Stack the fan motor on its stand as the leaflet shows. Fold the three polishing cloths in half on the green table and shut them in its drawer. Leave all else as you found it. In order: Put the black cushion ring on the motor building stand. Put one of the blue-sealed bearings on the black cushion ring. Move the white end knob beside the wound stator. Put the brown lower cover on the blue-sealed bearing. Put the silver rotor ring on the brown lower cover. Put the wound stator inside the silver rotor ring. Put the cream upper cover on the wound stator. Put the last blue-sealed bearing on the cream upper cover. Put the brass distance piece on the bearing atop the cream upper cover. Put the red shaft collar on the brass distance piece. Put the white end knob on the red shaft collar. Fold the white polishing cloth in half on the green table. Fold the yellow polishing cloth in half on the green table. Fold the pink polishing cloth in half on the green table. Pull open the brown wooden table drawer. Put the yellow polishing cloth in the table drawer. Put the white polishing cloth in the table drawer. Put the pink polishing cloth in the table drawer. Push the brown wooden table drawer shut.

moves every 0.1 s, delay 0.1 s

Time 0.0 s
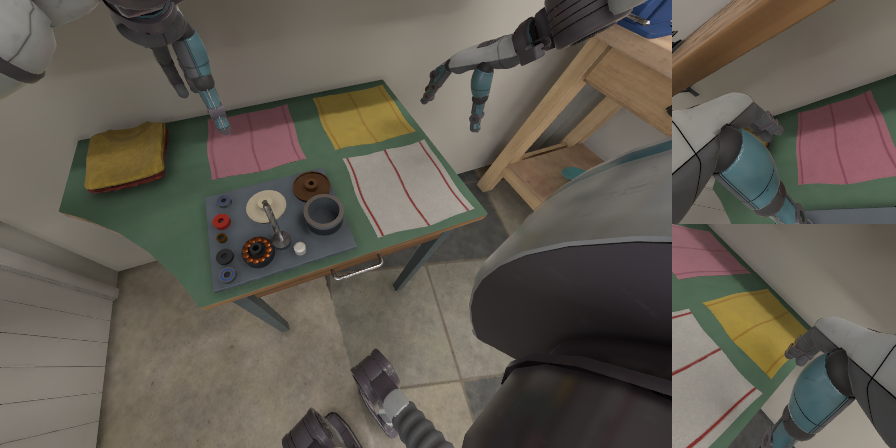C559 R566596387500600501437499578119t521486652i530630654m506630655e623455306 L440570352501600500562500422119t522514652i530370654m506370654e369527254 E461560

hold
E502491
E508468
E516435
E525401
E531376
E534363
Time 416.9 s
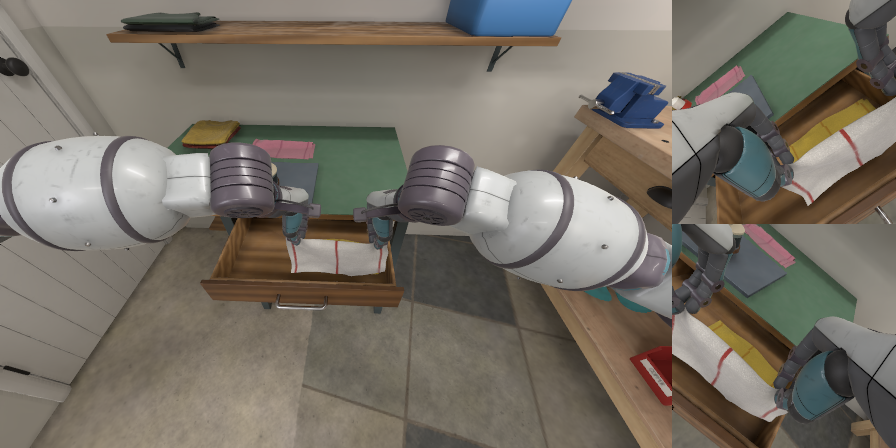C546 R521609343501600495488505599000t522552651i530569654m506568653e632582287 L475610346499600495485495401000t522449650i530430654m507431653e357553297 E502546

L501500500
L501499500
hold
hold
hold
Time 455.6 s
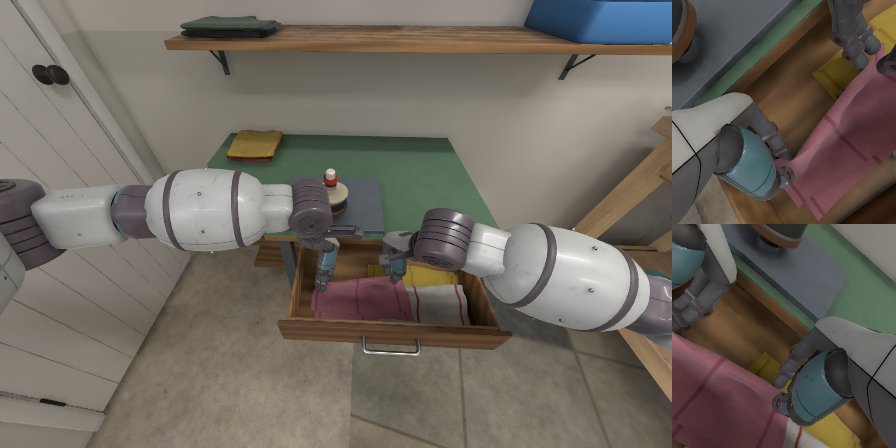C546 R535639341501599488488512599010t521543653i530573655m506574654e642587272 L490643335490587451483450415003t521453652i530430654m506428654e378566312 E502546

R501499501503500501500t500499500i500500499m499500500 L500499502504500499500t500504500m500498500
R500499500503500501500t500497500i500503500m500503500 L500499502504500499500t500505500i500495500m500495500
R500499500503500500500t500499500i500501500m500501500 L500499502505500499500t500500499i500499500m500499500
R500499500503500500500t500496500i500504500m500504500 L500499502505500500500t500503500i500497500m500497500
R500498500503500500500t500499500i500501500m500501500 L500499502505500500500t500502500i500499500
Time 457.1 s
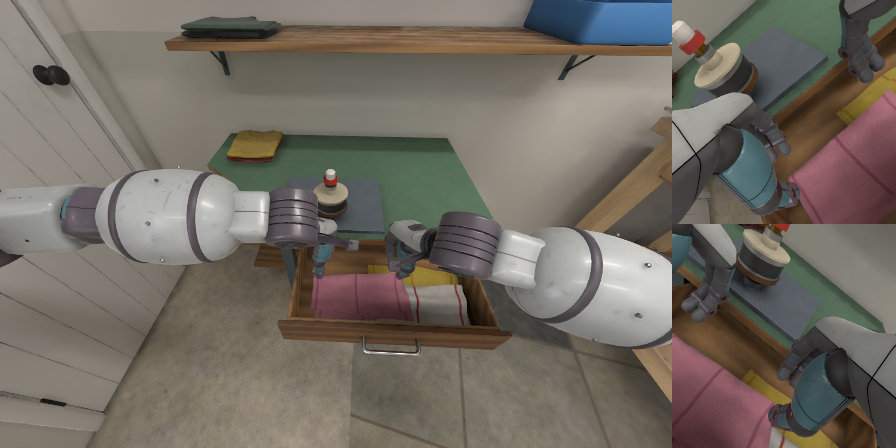C546 R535625340499600505488495599036t521530653i530586655m506586655e646583268 L490628341498599488481488403040t521472653i530412655m506412654e370561307 E502546

R501486495501500500500 L500484498505500499500
R501487495501500500500 L499485498505500499500
R501487496502500500500 L499484497505500499500
R500488496e504492501 L499486497504500500500
R500492497e502494502 L499491498
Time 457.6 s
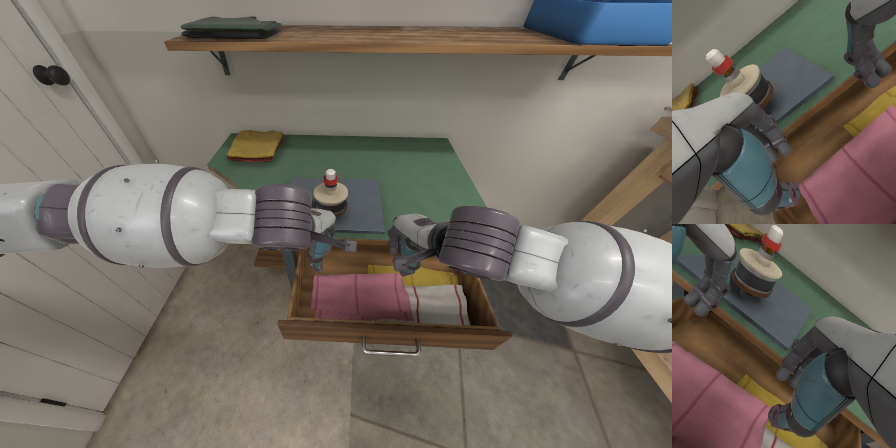C546 R536618338499600508488492599036t521529653i530586655m506586655e648581267 L489620340500600498481498402040t521472653i530412655m506411654e368559306 E502546

R500497499500500500500
L500500500500500500500
hold
L500501500t500499500i500501500m500501500
L500503499498500501500t501496500i500503500
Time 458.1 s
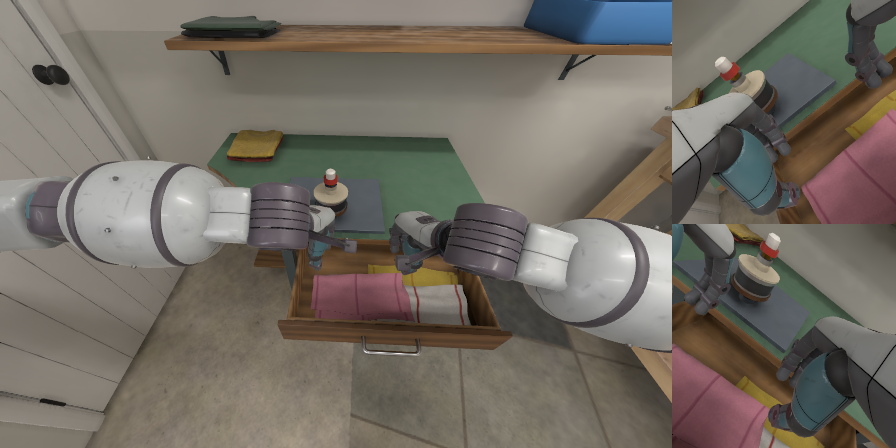C546 R536616337499600509488491599036t521529653i530586655m506586655e648579268 L489617339500600500481500402040t521472653i530412655m506412654e368558306 E502546

L499505497496500502500t500499500i500502500
L499507495493499504500e507495507
L498510493491498506500t500494499i500504499m500503499
L498511493491498507500t500500501i500502500m500501500
L498511493491498506500t500498500i500504500m500504500
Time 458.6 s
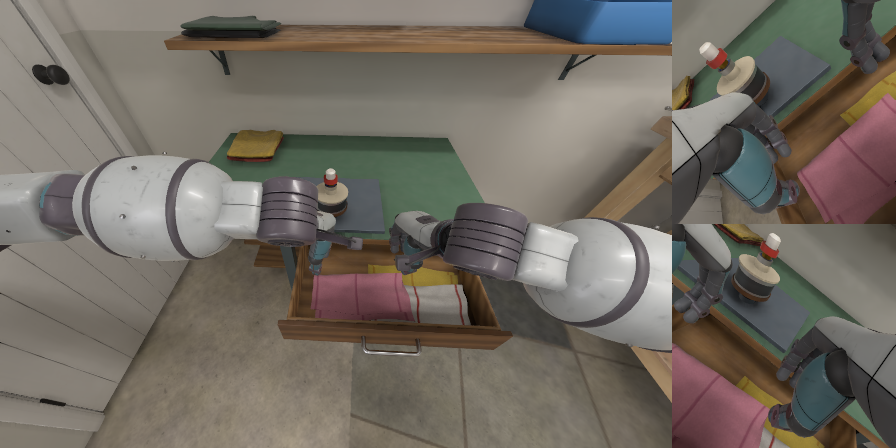C546 R536616337499600509488491599036t521529653i530586655m506586655e648579268 L488621336493599489483488402032t521468653i530416654m506414654e370557309 E502546

L498511493490498506500t500497500i500504500m500504500
L498511492490498506500t500496500i500505500m500505500
L498511493491498506500t500496500i500504500m500504500
L498511492491499506500t500497500i500504500m500504500
L497512493490498507500t500496500i500504500m500504500
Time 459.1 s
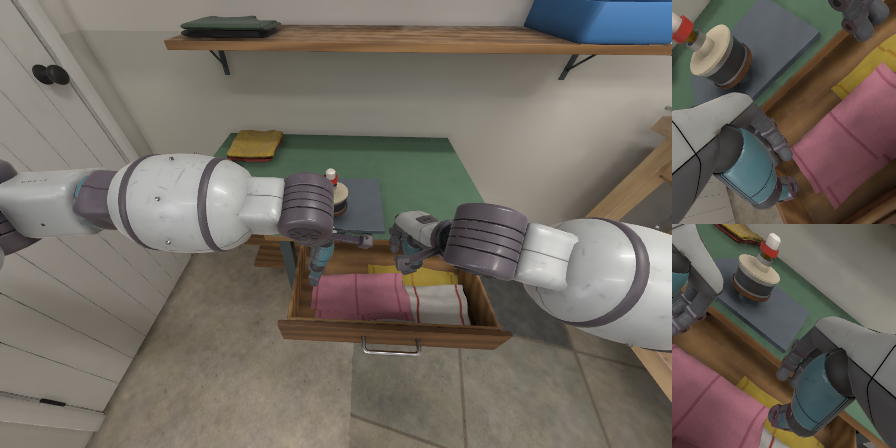C546 R535616337499600509488491599036t521529653i530586655m506586655e648579268 L486627332483595472489470405023t521464653i530422654m506420654e376558313 E502546

L498512493490498507500i500504500m500504500e514500509
L498512493491498506500t500496500i500504500m500504500
L498512493491499506500t500496500i500504500m500504500
R500500500 L498513493493499504500t500496500m500505500
L497513494496499503500t500496500i500503500m500505500
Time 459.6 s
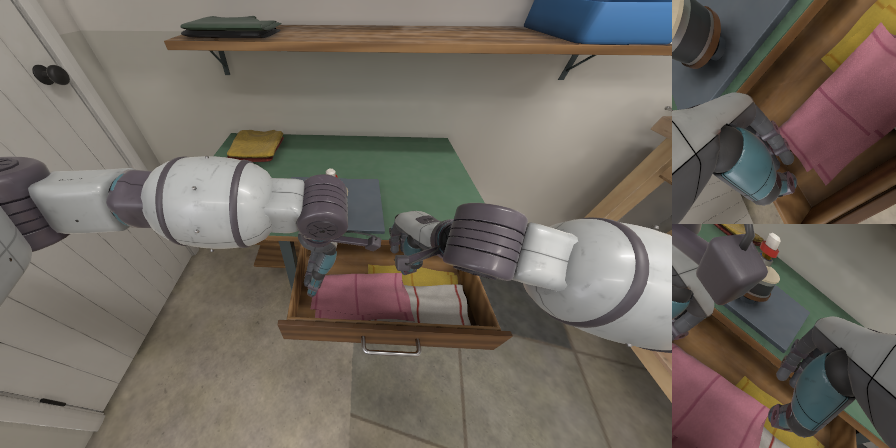C546 R536616337499600509488491599036t521529653i530586655m506586655e648579268 L485633327474586456496453412011t522459653i530428655m506426654e382560316 E502546

L497513494t500496500
L498514494t500497499i500503499m500501500
L498515495500500500500t501490497i500508498m500503499
L497515495t500499500i500503500m500503500
L497512496t499500501i500502501m500504500
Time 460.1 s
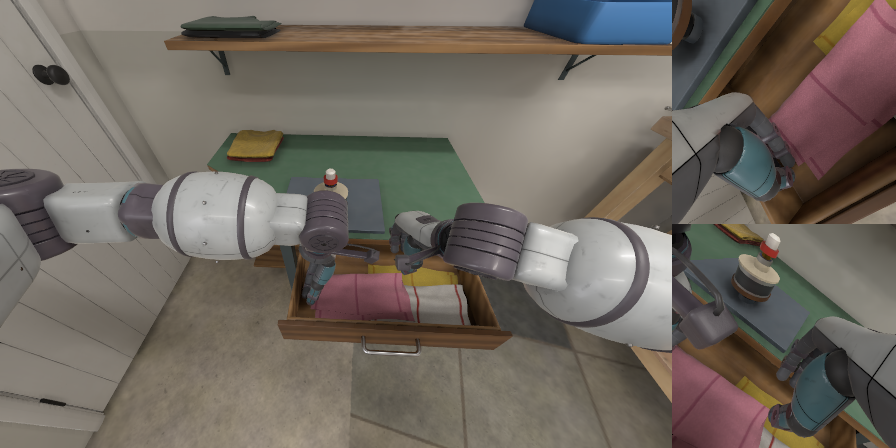C546 R536616337499600509488491599036t521529653i530586655m506586655e648579268 L484640324473584453497451413000t522451652i530435654m506432654e383564316 E502546

L498508497t499500502m500503501
L499504498t500497501
Lt500497500
Lt501492497i500506498m500503498
Lt501488496i499509497m500504498
Lt501486495i499510496m501505498
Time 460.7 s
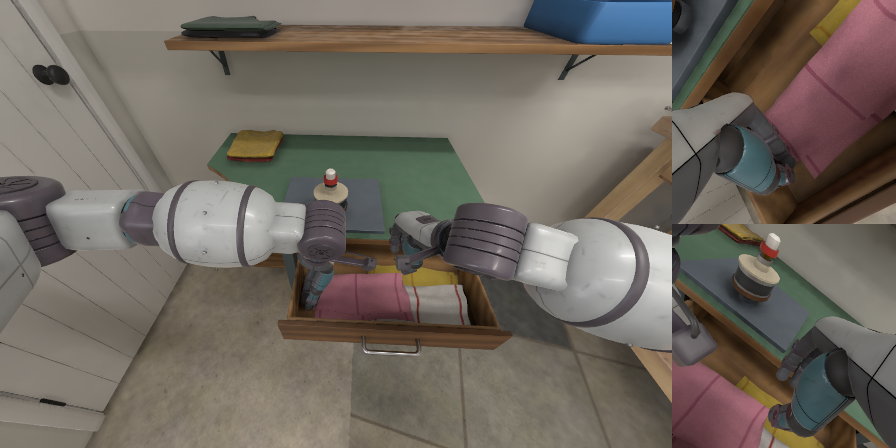C546 R536616337499600509488491599036t521529653i530586655m506586655e648579268 L483643323473584453497451413000t521451654i530435655m506435655e382566315 E502546

Lt501494498i499506498m500501500
L500502501t501499499i500502499m500499500e501497501
L500504502m500499500
L500505502
L499506502t500498499
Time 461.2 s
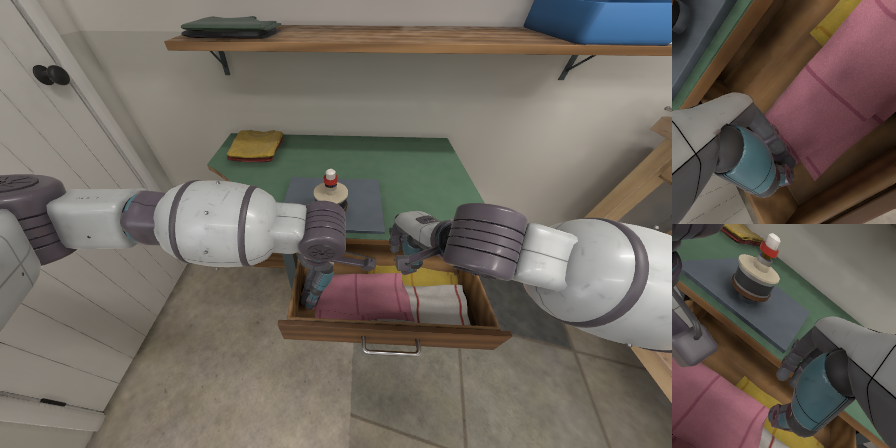C546 R536616337499600509488491599036t521529653i530586655m506586655e648579268 L483645323473584453497451413000t521450652i530435655m506437653e382566315 E502546

L499505502
L500505501
L500503500
hold
hold
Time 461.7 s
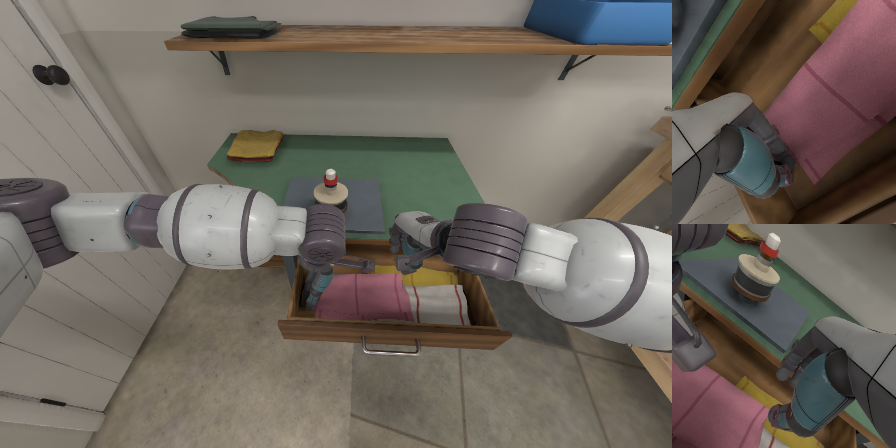C546 R536616337499600509488491599036t521529653i530586655m506586655e648579268 L483647324473584453497451413000t521450652i530435655m506437653e383567315 E502546

L500501500
L500503500
hold
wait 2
L500501500
L500503500
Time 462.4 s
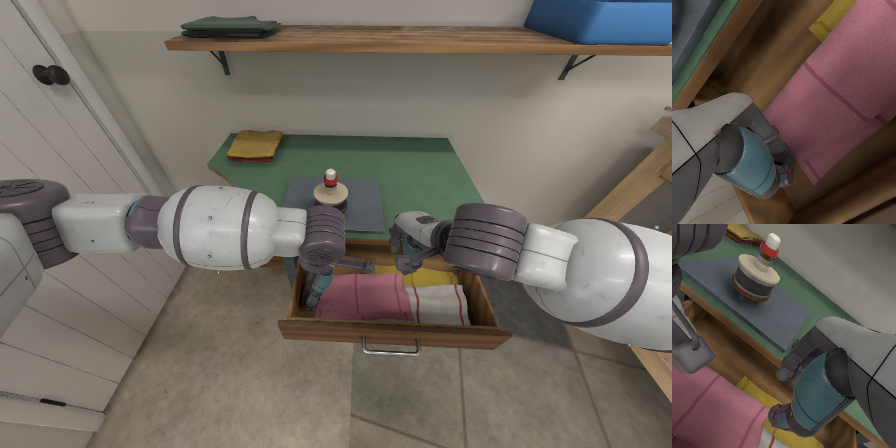C546 R536616337499600509488491599036t521529653i530586655m506586655e648579268 L483648324473584454497451413000t521450652i530435655m506437653e383568315 E502546

Li500503500
Lt502490497i500509497m500503499
Lt503481494i499514495m500505498
Lt503477491i499516493m500506497
hold
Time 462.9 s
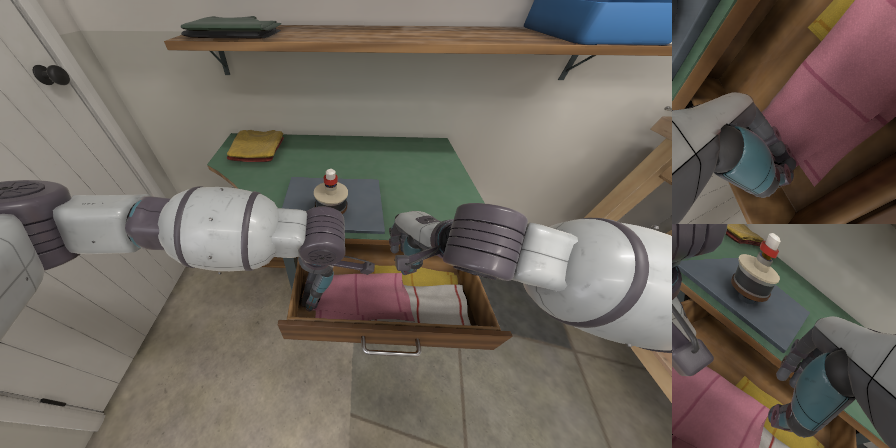C546 R536616337499600509488491599036t521529653i530586655m506586655e648579268 L483648324473584453497451413000t520449652i530437655m506439653e383568314 E502546

L499500498t504479492
L499500496
L499500495
L500500495
L500500496
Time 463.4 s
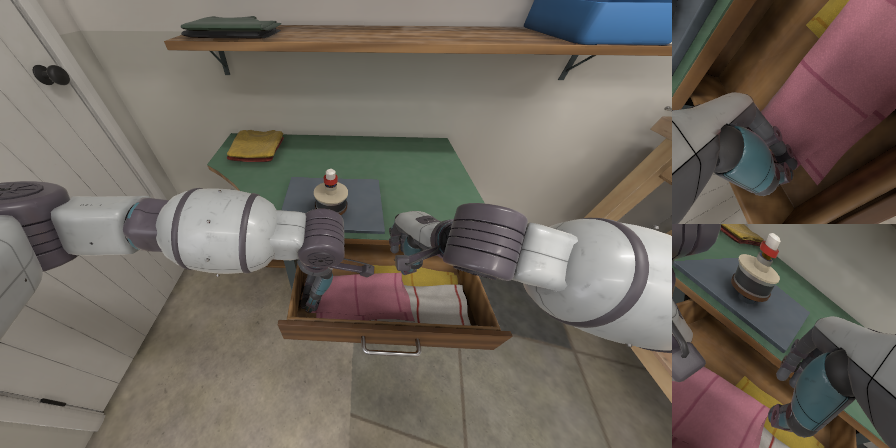C546 R536616337499600509488491599036t521529653i530586655m506586655e648579268 L482648322473584454497451413000t521448652i532438655m505439653e382568314 E502546

L500500496
hold
hold
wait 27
L500499500
L500496500
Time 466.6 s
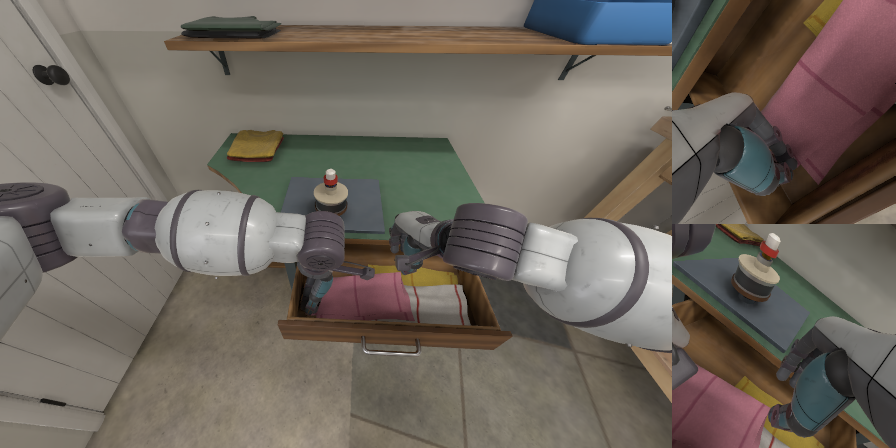C546 R536616337499600509488491599036t521529653i530586655m506586655e648579268 L482648321473584453497451413000t521448652i532438655m505439653e382569314 E502546

L500494500500501500500
L500494500499503500500
L500496500499508499500
L501498500499512499500e498493501
L501499500499513498500t503486495i497509496m501502499
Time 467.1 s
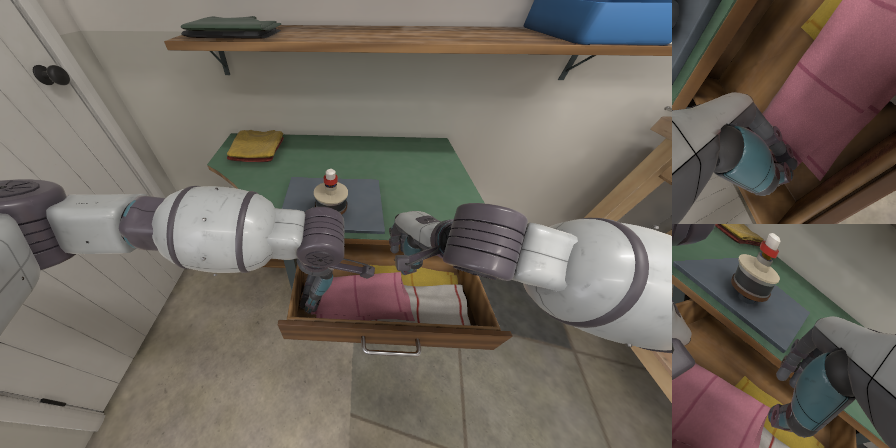C546 R536616337499600509488491599036t521529653i530586655m506586655e648579268 L482646321471584455492450413000t521448652i532438655m505439653e382567314 E502546

L501499500498513498500t501492497i498504497m501500500
L500499500498513498500t501498499i499501499m500498501
L501499500499514499500t500501500i500501500m500498501
L501499500499514499500i500501500
L501499499499513498500
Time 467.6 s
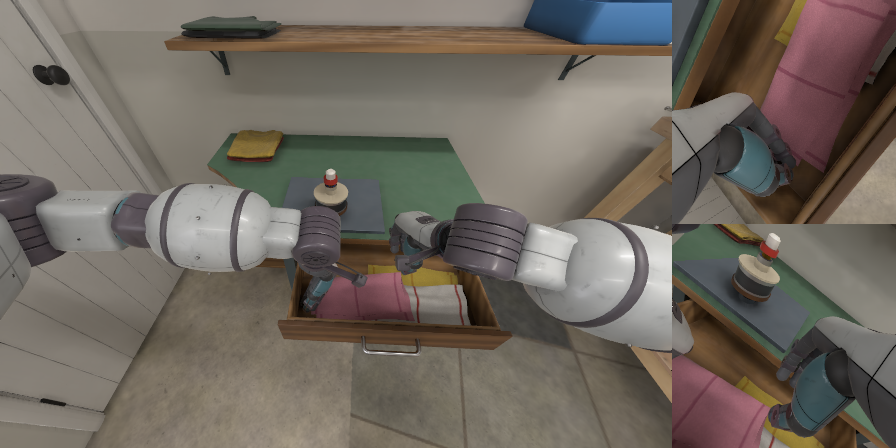C546 R536616337499600509488491599036t521529653i530586655m506586655e648579268 L482645321463584460472449419000t520448652i531435655m506437654e380565314 E502546

L500500499499512498500e496495499
L499501499499511499500
L499503499499506499500
L499503499t501499499i500502499
hold
